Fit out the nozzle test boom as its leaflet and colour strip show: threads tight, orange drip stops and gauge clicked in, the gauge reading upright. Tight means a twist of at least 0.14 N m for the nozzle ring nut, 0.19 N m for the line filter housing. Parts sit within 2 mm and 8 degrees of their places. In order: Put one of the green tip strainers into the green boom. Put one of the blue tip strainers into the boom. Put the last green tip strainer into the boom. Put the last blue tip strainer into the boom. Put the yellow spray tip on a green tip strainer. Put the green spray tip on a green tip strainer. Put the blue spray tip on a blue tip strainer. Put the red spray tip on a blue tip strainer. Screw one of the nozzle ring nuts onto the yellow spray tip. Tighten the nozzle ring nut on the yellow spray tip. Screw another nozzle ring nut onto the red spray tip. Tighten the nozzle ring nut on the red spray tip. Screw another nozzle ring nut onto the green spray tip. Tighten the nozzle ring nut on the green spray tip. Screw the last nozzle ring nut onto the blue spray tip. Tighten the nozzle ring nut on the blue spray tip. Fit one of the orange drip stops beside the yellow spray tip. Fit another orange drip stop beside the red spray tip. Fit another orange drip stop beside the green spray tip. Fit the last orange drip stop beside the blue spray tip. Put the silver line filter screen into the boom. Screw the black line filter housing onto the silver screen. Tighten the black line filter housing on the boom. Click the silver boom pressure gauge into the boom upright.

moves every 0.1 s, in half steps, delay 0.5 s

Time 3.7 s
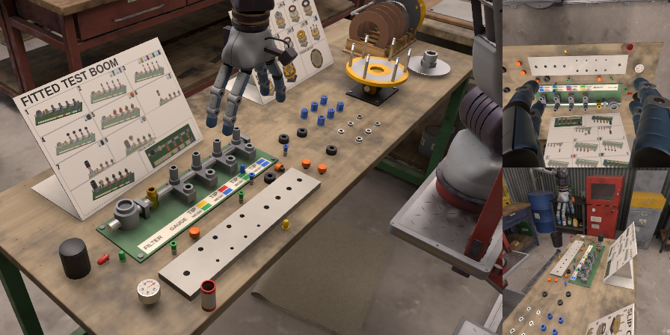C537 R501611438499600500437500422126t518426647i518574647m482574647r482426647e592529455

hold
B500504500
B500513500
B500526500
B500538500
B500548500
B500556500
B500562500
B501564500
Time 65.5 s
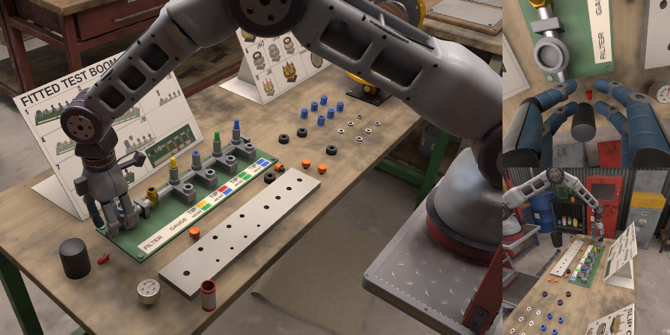C537 R433678426500600500571500430023t518480646i518519646m482520647r482480647e505557416

hold
hold
R503508501500496500500
R503518501500492500500
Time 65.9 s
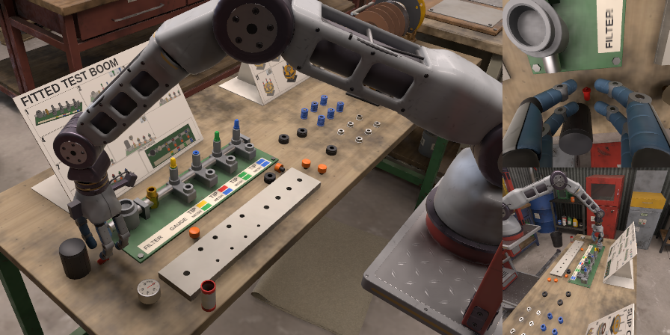C537 R430684423500600500574500433023t518480646i518519646m482520647r482480647e503562414

R503526501
R500528500
R500526500
R500518500
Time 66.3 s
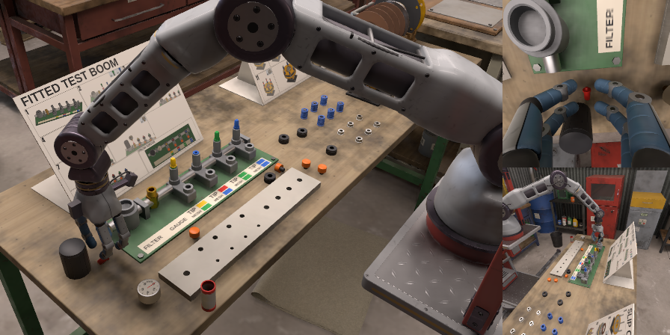C537 R431685423500600500575500434023t518480646i518519646m482520647r482480647e503562414

R500512500
hold
R500502500
Rt500501500i500499500m500498500r500501500
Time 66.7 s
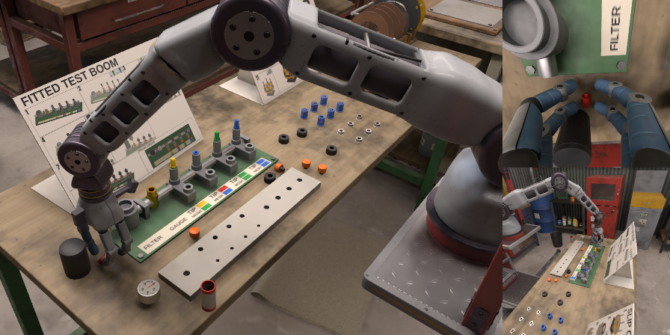C537 R431690423500600500577500436023t518480646i518519646m482520647r482480647e502566415

Rt500505500i500496500m500495500r500505500
Rm500495500
Rt500505500i500495500m500495500r500505500
Rt500504500i500495500m500495500r500505500
Rt500501500i500499500m500498500r500501500
Rt500504499i500494498m500493498r500507498
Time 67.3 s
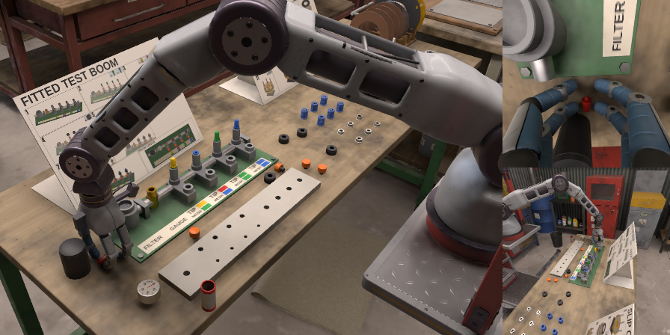C537 R431692423500600500576500436022t518481646i518519646m482519647r482481647e501567415

R500502500t500506497i500491496m500490496r500510496
Rm500490496
Rt500504498i500494498m500490496r500510496
hold
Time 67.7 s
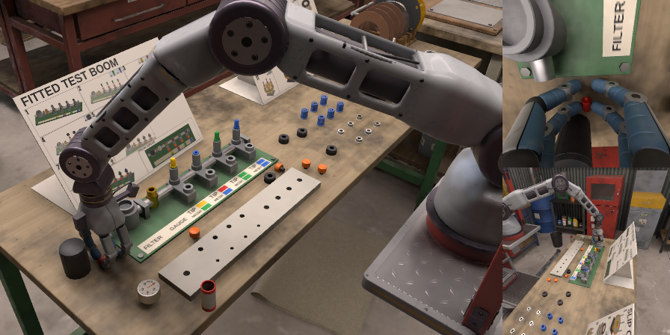C537 R431692423500600500576500436010t518487646i518513646m482513647r482487647e501567415

Rt500502500
Rt500498502i500503502m500496499r500504499
R500500500t500498501i500503501
R500496500t500496502i500505503m500500501r500500501
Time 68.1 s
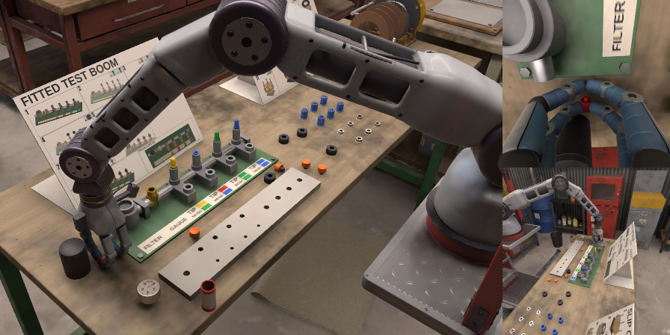C537 R431692423500600500576500436000t518492644i518506644m482511646r482488646e501567415

R500490500i500504502
R500486500t500498501r500501500
R500484500m500499499r500502499
R500482500r500503499
R500482500
R500488500m500498499
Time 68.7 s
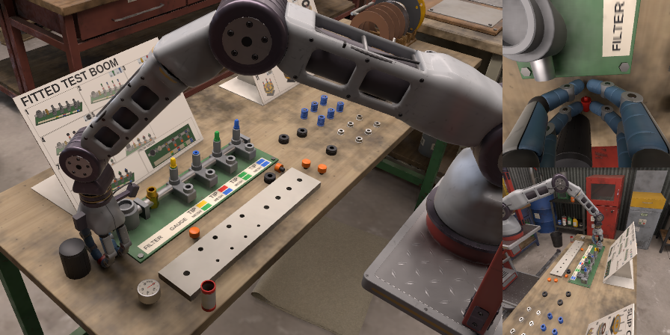C537 R431691423500600500576500436006t518489646i518510646m482512647r482487647e501566415

hold
hold
Rm500497499r500503499
R502498499500502500500
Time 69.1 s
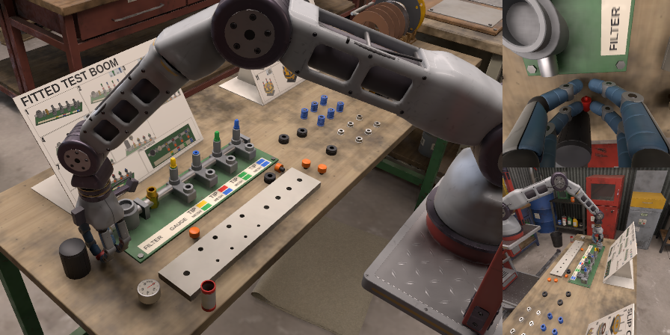C537 R431687423500600500576500436007t518488647i518511647m482513647r482488647e502563415

R510490505500514500500
R522480510500530500500
R541474518500556500500m500496499
R556472526502580499500
R569480533501594497500
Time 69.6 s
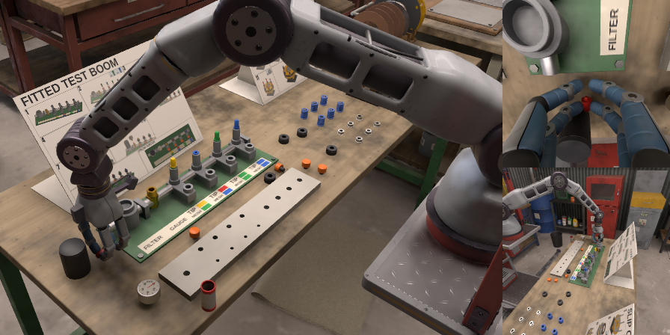C537 R431687423500600500576500435007t518488647i518511647m482513647r482488647e503563415

R571490532499598498500m500496499
R568508529500594500500r500504499
R561522527500584500500
R549526522499566498500
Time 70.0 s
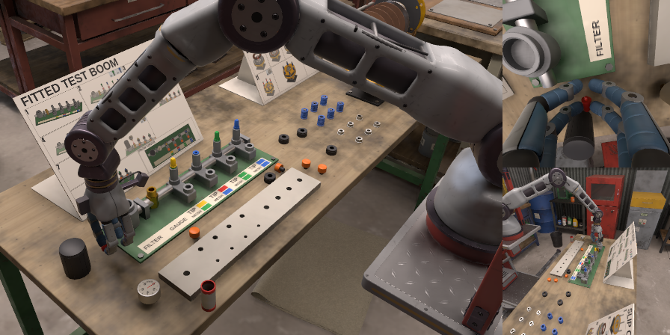C537 R437682426499600500553500415007t518488647i518511647m482512647r482488647e507554417

R534520516499548498500
R517512507502526499500
Rm500495498
R500500500
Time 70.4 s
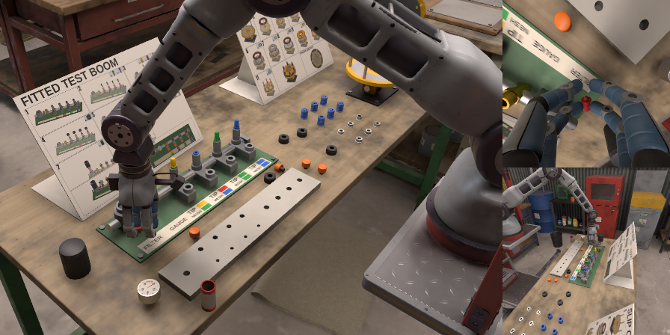C537 R452682433499600500486500401007t518488647i518511647m482512647r482488647e512547421

hold
hold
R498510501r500505498
R498518501
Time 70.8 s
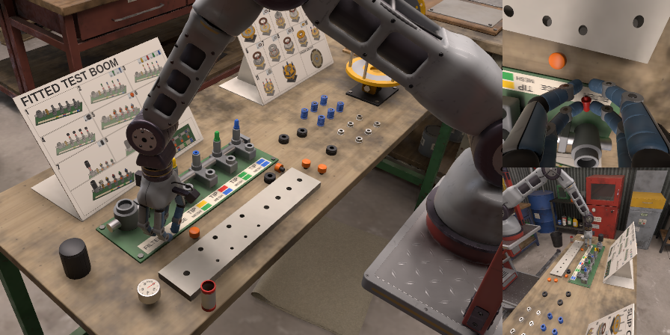C537 R458686436500600500457500410007t518488647i518511647m482512647r482488647e512547423

R500520500
R502514499
R500510500
R500506500
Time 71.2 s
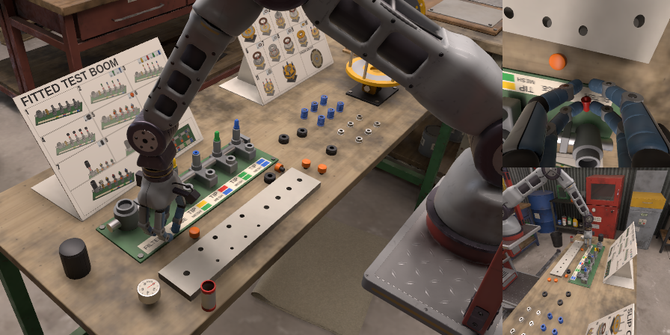C537 R458686436500600500457500410007t518488647i518511647m482512647r482488647e512547423

R500504500
Rm500495498r500505498
hold
hold
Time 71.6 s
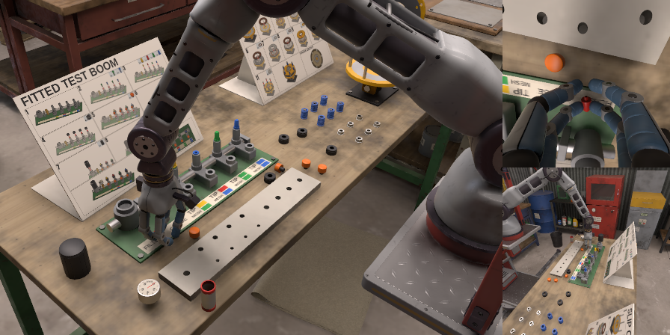C537 R458690436500600500457500410007t518488647i518511647m482512647r482488647e510550423

Rt500497500i500504500m500499498r500501498
Rt500493500i500507500m500503498r500497498
Rt500492500i500508500m500506498r500494498
Rm500507499r500493499
Rm500506501r500494501
hold
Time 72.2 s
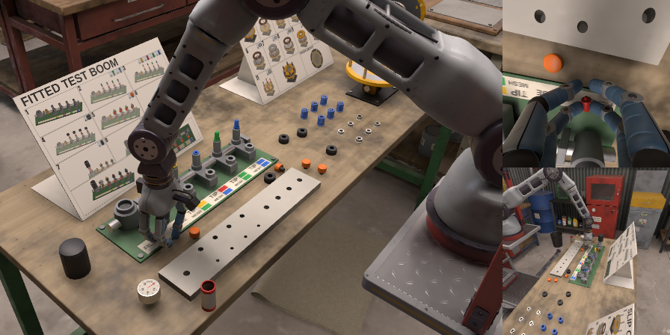C537 R458690436500600500457500410009t518488647i518512647m482512647r482488647e510550423

R500494500497500499500m500501502r500498502
R500480500497500497500
R496470501495500489500
R494468502492500482500
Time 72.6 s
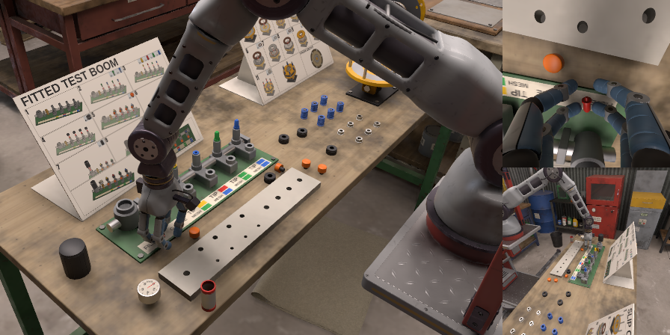C537 R458690436500600500457500410024t518480647i518519647m482519645r482482645e510550424

R492476502488500476500
R494482502487500473500
R493490504486500469500
R492492502486500469500
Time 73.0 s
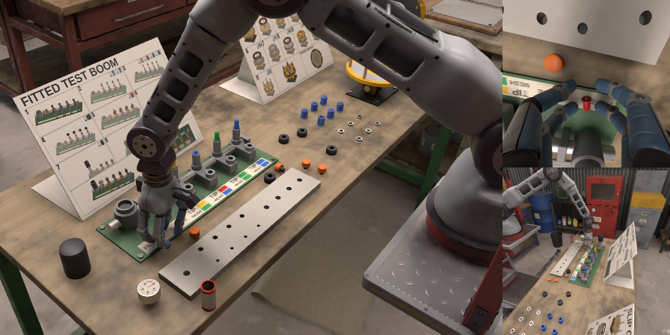C537 R458688436502600499457500410024t518480647i518520647m482520647r482479647e511549424

R494494502485500471500
R494492502485498471500
R493494504486498469500
R492496502486500469500
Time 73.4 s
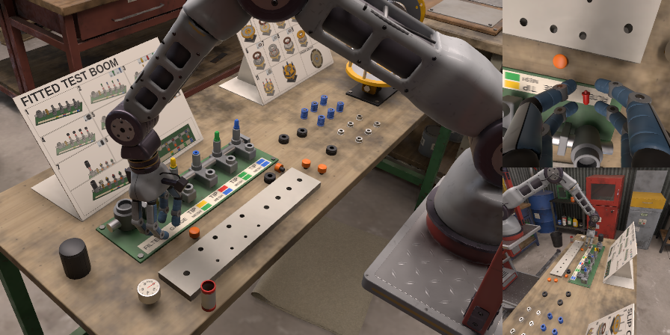C537 R458683436520597491457500410024t518480647i518520647m482520647r482479647e508556426

R494498502487500471500
R495500504487500473500
R497502503488500476500
R498504501490500482500
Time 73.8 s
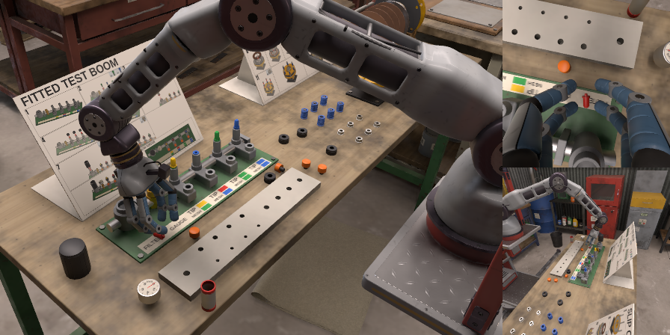C537 R457680436541589481458500409024t518480647i518520647m482520647r482479647e503570429

R498504501495500489500
R500504500498500494500
hold
R500500500
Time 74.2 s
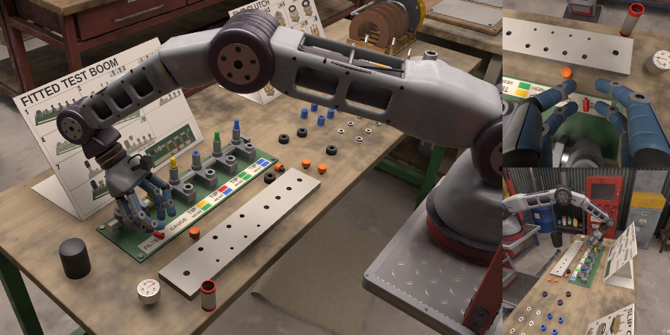C537 R456679437559576473458500409024t518480647i518520647m482520647r482479647e499590431

hold
R500506500500502500500
R501514502500504500500
R499522503
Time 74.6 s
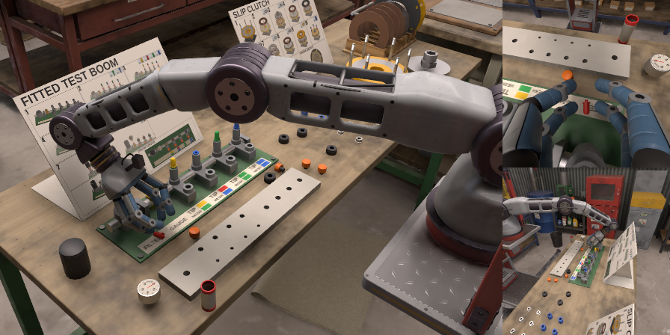C537 R456680437564571470458500409024t518480647i518520647m482520647r482479647e499597431

R500528500500502500500
R500528500
R500524500
R500518500
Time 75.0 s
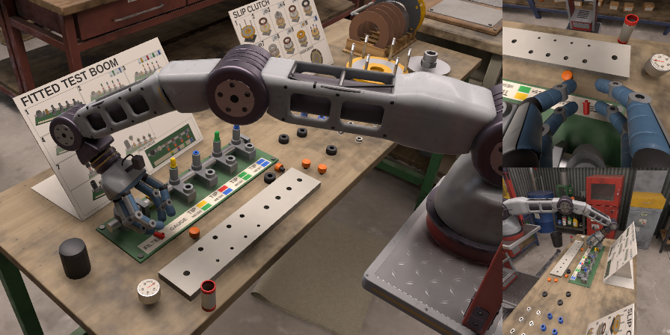C537 R456682437564571469456500410024t518480647i518520647m482520647r482479647e499599432

R500508500
R500504500
Rt500502500i500498500m500498500r500502500
Rt500505500i500495500m500495500r500506500
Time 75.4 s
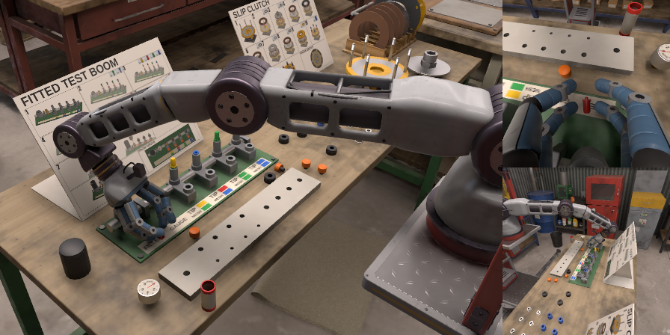C537 R456687437564571469456500410024t518480647i518520647m482520647r482479647e499605432

Rt500505500i500495500
Rt500505500i500495500m500494500r500506500
Rt500505500i500495500m500494500r500505500
Rt500503499i500495498m500494498r500505498
Rt500507497i500490496m500489496r500511496
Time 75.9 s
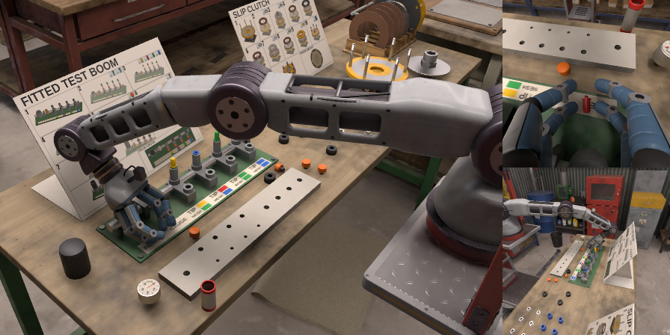C537 R456687437564571469456500410021t518482647i518518647m482519647r482481647e499606432

Rt500507497i500490496m500489496r500511496
hold
hold
Rt500498501i500502501m500496499r500504499
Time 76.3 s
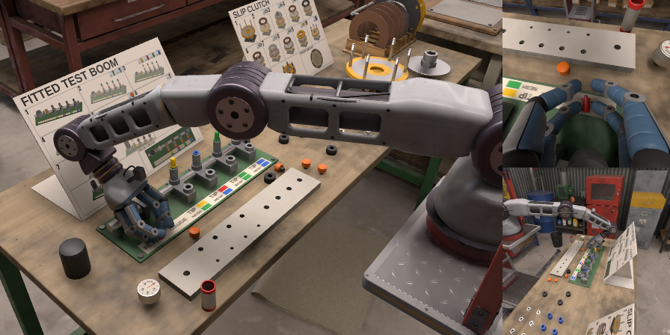C537 R456687437563571469456500410009t518488646i518512646m482514647r482487647e499606432

Rt500496502i500506503m500499501r500499501
hold
hold
R502500499
R502494499
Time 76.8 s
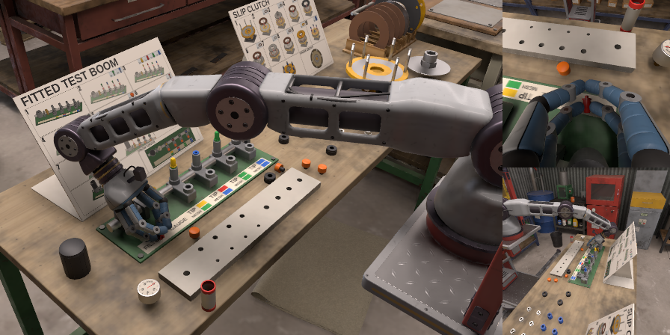C537 R456688437563571469456500410000t518492645i518506644m482512646r482489646e499606432

R502488499
R500482500
R500480500
R500482500m500498499r500502499
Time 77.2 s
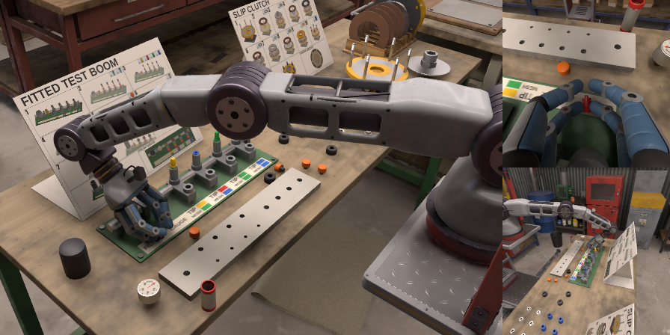C537 R456687437563571469456500410006t518489646i518511647m482512647r482488647e499605432

R500490500
hold
Rm500498499
Rr500502499
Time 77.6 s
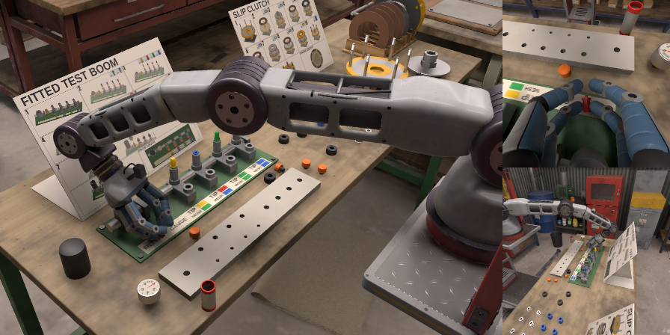C537 R456684437563571469456500410007t518489646i518511647m482512647r482487647e499602432

R500498500
R502490506502500506500r500503499
R504482513504500511500
R509476522505502522500m500497499
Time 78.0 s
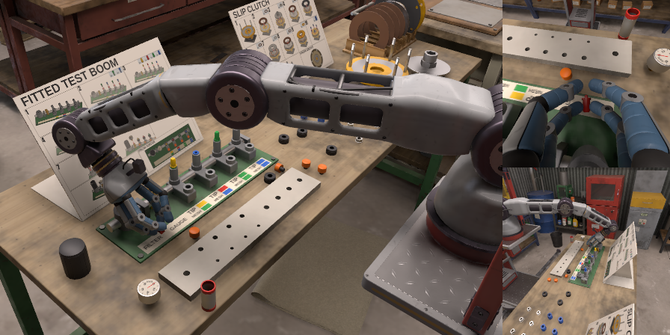C537 R456683437564571469456500410007t518489646i518511647m482512647r482488647e499600432

R513478529509502529500
R519474534511502534500
R517476534513500534500r500503499
R518472536513500534500
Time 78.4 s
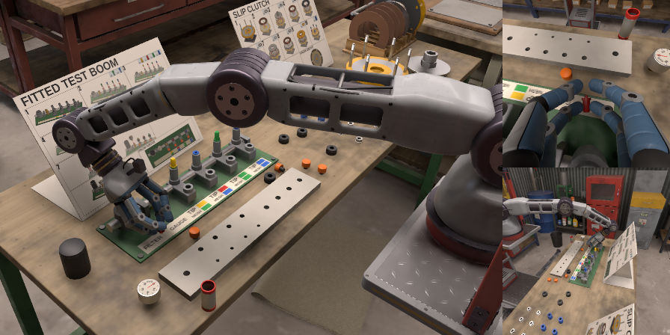C537 R456681438562573470456500410007t518489646i518511647m482512647r482488647e500593433

R518474536515500535500
R520474536515502535500
R517476534515500535500r500504499
R518476536516500533500
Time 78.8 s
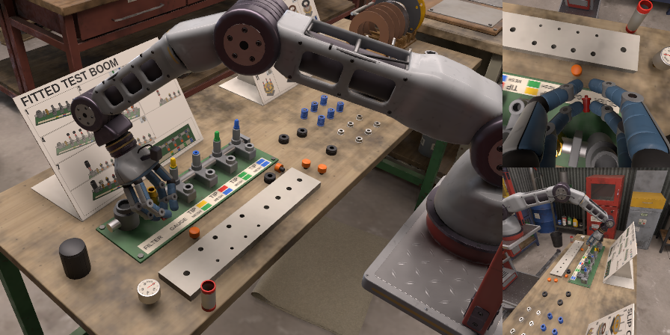C537 R459677444544586474455496411007t518489646i518511647m482512647r482488647e506567436

R517476534518500532500
R517476534518500532500
R519476534518500532500
R519478534520500531500m500496498
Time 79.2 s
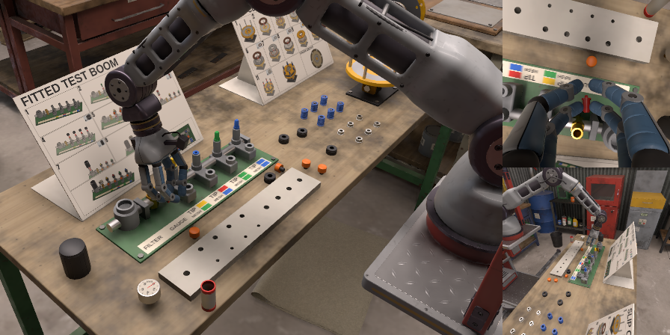C537 R462672452520596483456494410007t518489646i518511647m482512647r482488647e516547437

R518482536522500531500
R517486534522500531500
R518490536522500531500
R518496536522502531500
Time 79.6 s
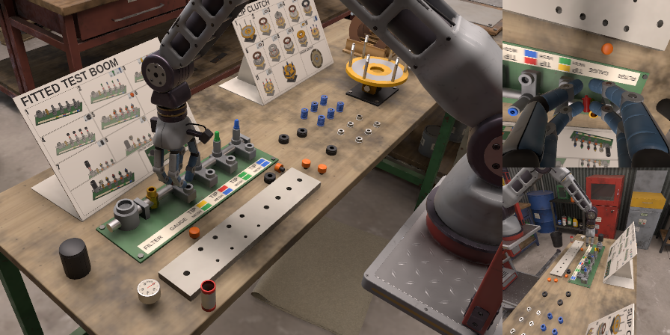C537 R466666461494600498458495409007t518489646i518511647m482512647r482488647e526533437

R518504536522502531500
R518506536522500531500m500496499
R518510538522500531500
R518510536524502528500
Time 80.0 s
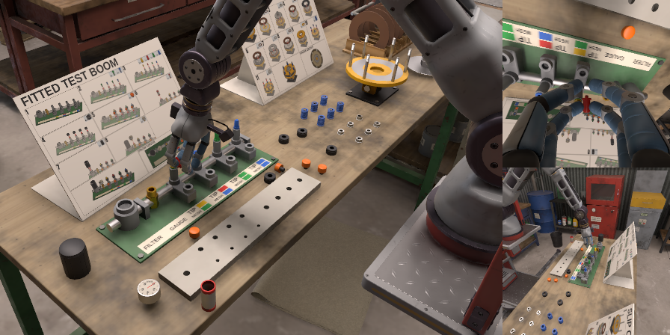C537 R468663468474596511459500409007t518489646i518511647m482512646r482488647e534526437

R518512536522502529500
R517510534511498528500r500504498
R515510533500496525500
R510512526496494520500
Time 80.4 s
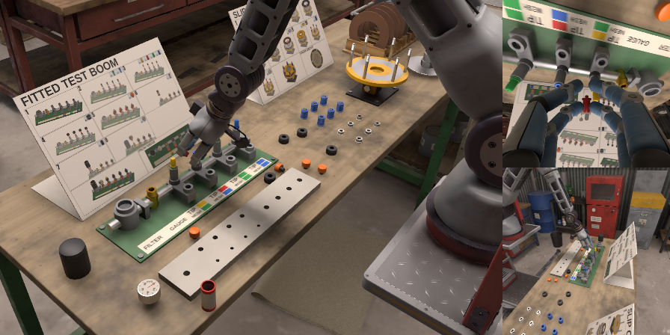C537 R471664476453584526458505409007t518489646i518511647m482512646r482488647e536526441

R508516518497496516500m500496499
R505510509499498509500
hold
Rr500504499
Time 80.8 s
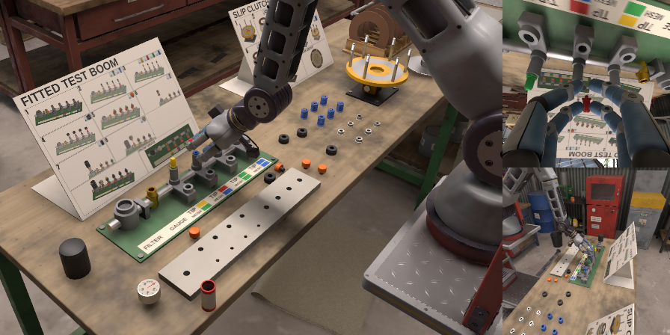C537 R475666485435568534457504410007t518489646i518511647m482512647r482488647e535532450

hold
R498502501
R498508501
R499516498
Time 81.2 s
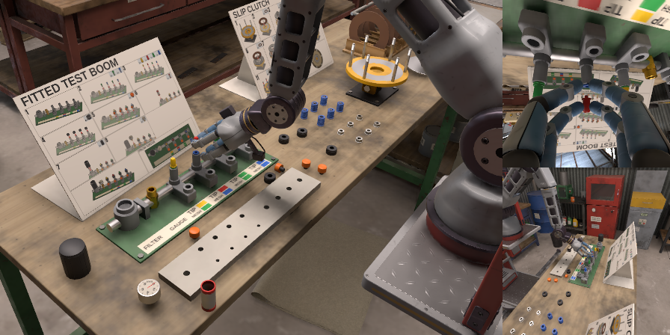C537 R476668487430564531459500409007t518489646i518511647m482512647r482488646e535535455

R499516498
R500514500r500505498
R500512500
R502510499
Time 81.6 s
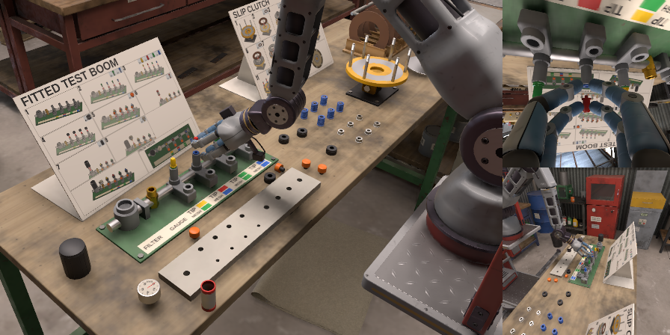C537 R476668487430564531459500409007t518489646i518511647m482512647r482488647e535536455

R502508499m500496498
hold
hold
R500502500
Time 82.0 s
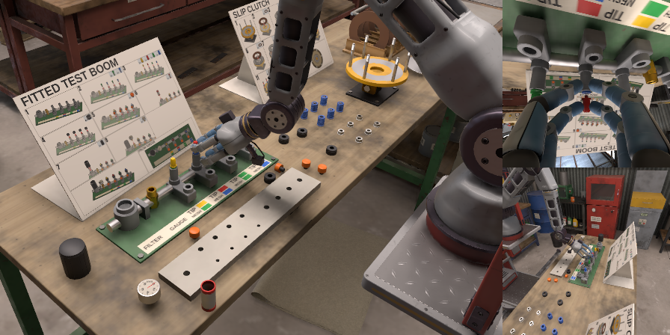C537 R476672487430564531459500409007t518489646i518511647m482512647r482488647e533539456

hold
hold
Rt500498500i500502500m500498499r500502499
Rt500494500i500506500m500502499r500498499
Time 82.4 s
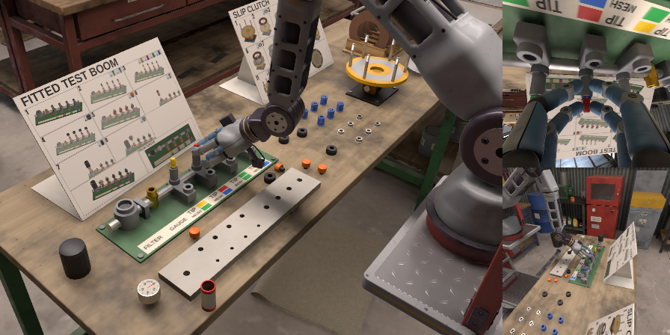C537 R476673487430564531459500409007t518489646i518511647m482512647r482488647e533540457

Rt500492500i500508500m500506499r500494499
Ri500507500m500507499r500492499
Rm500506500r500493500
Rm500504501r500496501
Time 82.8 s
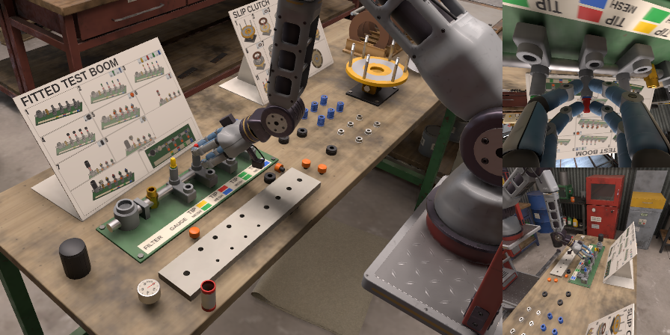C537 R476673487430564531459500409008t518488646i518512647m482512646r482489646e533540457

R500496500
R501480502
R504460505499502498500
R516444518499506490500
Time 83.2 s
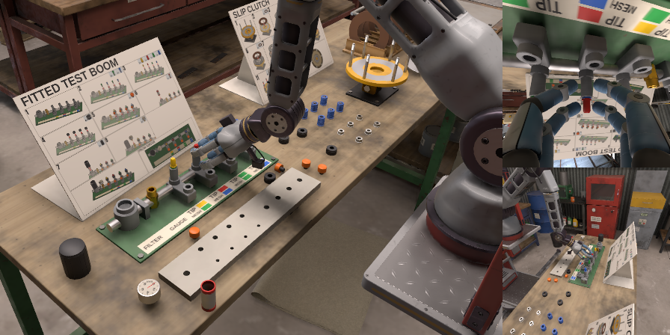C537 R476673487430564531459500409023t518481646i518519647m482518645r482482645e533540457

R532436534497510482500t500498500i500502500m500502500r500498500
R545448551494516475500t500494500i500506500m500505500r500494500
R554468559493518471500t500493500i500506500m500506500r500494500
R558488564490520468500t500495500
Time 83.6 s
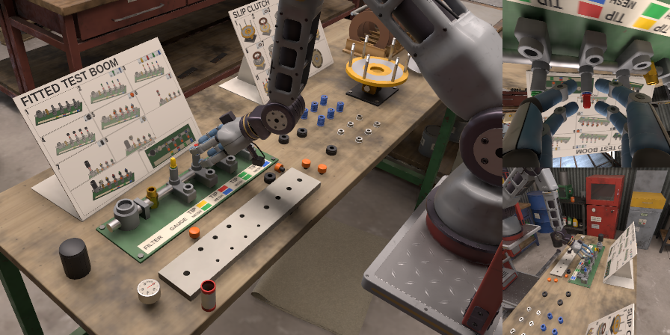C537 R476669488431565532458500409024t518480646i518520647m482520646r482480646e535536455

R561498567490520468500
R559500568486514469500
R559502568484510469500
R559508569482506470500
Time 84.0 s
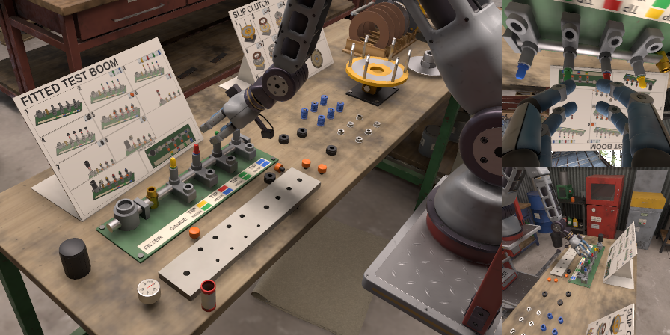C537 R486658498446576536450505414033t518475646i518524647m482524646r482476646e546523451

R559516568479502473500
R556532566478500476500
R552554559478500477500
R548566554479502481500
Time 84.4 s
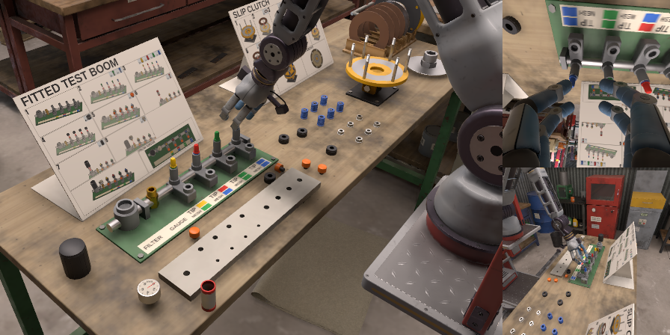C537 R501659514472591532442510419037t518473646i518526647m482526646r482474646e552522455

R548568552483504484500
R543566550483508486500
R539560544484510488500
R532548534487508492500
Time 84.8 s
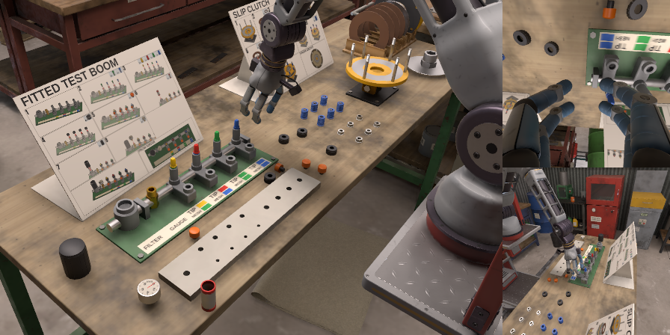C537 R512666525487598517443507418037t518473646i518526647m482526646r482474646e554530467

R522534524490506495500
R511518513495504497500
hold
hold
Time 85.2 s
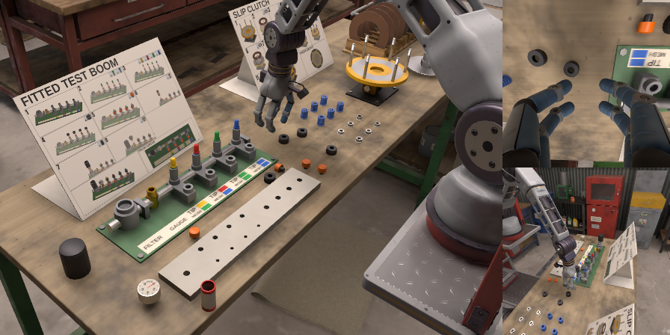C537 R522680536497600504439502421037t518473646i518526647m482526646r482474646e555545481

R500500500
R500502500
R502510499
R502520499
